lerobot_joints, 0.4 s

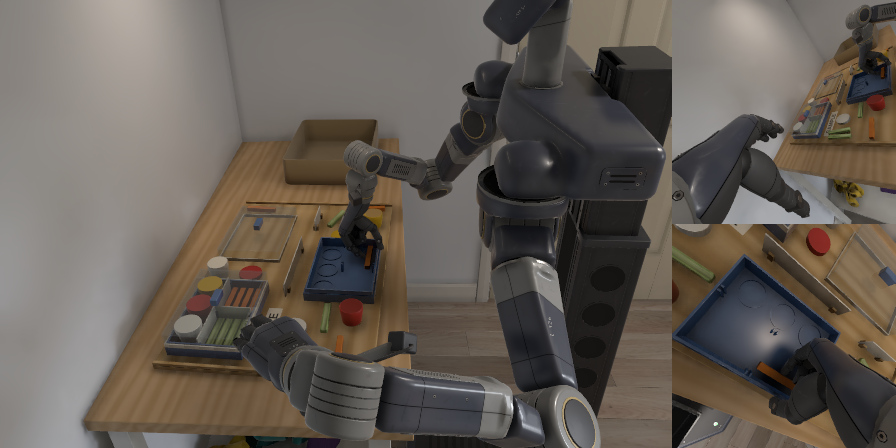R joints 47 41 -75 115 41 -115 49, 345 -144 46, -53 3 -85, 85 -3 -53, 22, tips 15 21 124, 15 72 126, 7 44 74, -10 41 66, -21 40 59. L joints -91 -66 132 79 113 -97 -58, 403 438 248, 26 -31 -91, -59 70 -41, 96, tips 15 12 123, 21 -106 124, 4 -106 125, -13 -107 122, -28 -104 102. Torso joints 538. Base. Camera 230 926 788, 15 -84 -52, -99 -14 -6
{"right_j1.pos": 47.5, "right_j2.pos": 40.7, "right_j3.pos": -74.6, "right_j4.pos": 115.0, "right_j5.pos": 41.5, "right_j6.pos": -114.7, "right_j7.pos": 48.9, "right_grip.pos": 23, "right_thumb_x.pos": 14.8, "right_thumb_y.pos": 21.3, "right_thumb_z.pos": 124.3, "right_index_x.pos": 14.8, "right_index_y.pos": 72.3, "right_index_z.pos": 125.8, "right_middle_x.pos": 6.6, "right_middle_y.pos": 43.8, "right_middle_z.pos": 73.6, "right_ring_x.pos": -9.8, "right_ring_y.pos": 40.6, "right_ring_z.pos": 65.6, "right_little_x.pos": -21.4, "right_little_y.pos": 39.6, "right_little_z.pos": 58.7, "left_j1.pos": -90.7, "left_j2.pos": -66.2, "left_j3.pos": 131.9, "left_j4.pos": 79.2, "left_j5.pos": 113.5, "left_j6.pos": -97.3, "left_j7.pos": -57.7, "left_grip.pos": 100, "left_thumb_x.pos": 15.0, "left_thumb_y.pos": 12.0, "left_thumb_z.pos": 123.1, "left_index_x.pos": 21.1, "left_index_y.pos": -105.7, "left_index_z.pos": 124.2, "left_middle_x.pos": 4.0, "left_middle_y.pos": -106.2, "left_middle_z.pos": 125.3, "left_ring_x.pos": -12.5, "left_ring_y.pos": -106.9, "left_ring_z.pos": 121.5, "left_little_x.pos": -28.1, "left_little_y.pos": -104.4, "left_little_z.pos": 102.2, "t1.pos": 538.0, "forward.pos": 0.0, "left.pos": 0.0, "turn_left.pos": 0.0}

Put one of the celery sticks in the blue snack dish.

{"right_j1.pos": 48.6, "right_j2.pos": 46.4, "right_j3.pos": -77.0, "right_j4.pos": 117.8, "right_j5.pos": 48.3, "right_j6.pos": -114.3, "right_j7.pos": 54.7, "right_grip.pos": 23, "right_thumb_x.pos": 14.9, "right_thumb_y.pos": 20.9, "right_thumb_z.pos": 124.4, "right_index_x.pos": 14.8, "right_index_y.pos": 72.0, "right_index_z.pos": 125.8, "right_middle_x.pos": 6.6, "right_middle_y.pos": 43.6, "right_middle_z.pos": 73.4, "right_ring_x.pos": -9.9, "right_ring_y.pos": 40.7, "right_ring_z.pos": 65.8, "right_little_x.pos": -21.2, "right_little_y.pos": 38.6, "right_little_z.pos": 59.9, "left_j1.pos": -90.7, "left_j2.pos": -66.2, "left_j3.pos": 131.8, "left_j4.pos": 79.1, "left_j5.pos": 113.5, "left_j6.pos": -97.2, "left_j7.pos": -57.7, "left_grip.pos": 100, "left_thumb_x.pos": 15.0, "left_thumb_y.pos": 12.0, "left_thumb_z.pos": 123.1, "left_index_x.pos": 21.1, "left_index_y.pos": -105.7, "left_index_z.pos": 124.2, "left_middle_x.pos": 4.0, "left_middle_y.pos": -106.2, "left_middle_z.pos": 125.3, "left_ring_x.pos": -12.5, "left_ring_y.pos": -106.9, "left_ring_z.pos": 121.5, "left_little_x.pos": -28.1, "left_little_y.pos": -104.4, "left_little_z.pos": 102.2, "t1.pos": 538.0, "forward.pos": 0.0, "left.pos": 0.0, "turn_left.pos": 0.0}
